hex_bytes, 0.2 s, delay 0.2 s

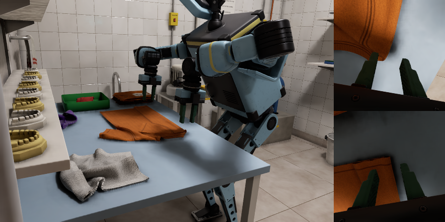R -88 311 1293, -7 100 -3, 89 8 45, 36. L 89 312 944, -8 100 -4, 89 9 45, 36. Base. Camera 1129, 1 28 96, 100 -3 0

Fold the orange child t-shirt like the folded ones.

7FF69C77C7CF7F1800AB78B367A7847CC8027FFABD800800800
